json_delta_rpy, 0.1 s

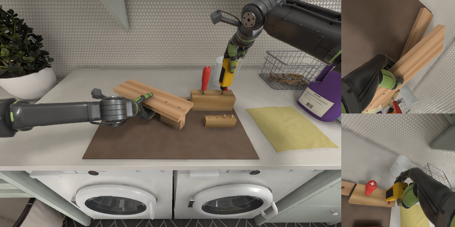R 659 -223 204, 5 6 -100, 96 -27 3, 36, tips -5 18 121, 24 65 124, 9 73 126, -11 43 56, -22 42 51. L 596 86 93, 86 -50 2, -12 -17 98, 12, tips 14 -32 125, 21 -60 125, 4 -58 124, -12 -55 120, -27 -56 109. Base. Head 0 41. Camera 110 0 437, 75 0 -66, 0 -100 0

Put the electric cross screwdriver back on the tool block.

{"right": {"grip": 0.61, "thumb": {"thumb_x": 9.7, "thumb_y": -11.9, "thumb_z": 1.9}, "index": {"index_x": -0.1, "index_y": 16.0, "index_z": 0.1}, "middle": {"middle_x": -1.0, "middle_y": 13.0, "middle_z": 0.0}, "ring": {"ring_x": 0.1, "ring_y": -0.9, "ring_z": 2.1}, "little": {"little_x": 0.6, "little_y": -1.0, "little_z": 3.9}}, "left": {"position": {"x": -0.3, "y": -0.2, "z": 0.2}, "grip": 0.00}}
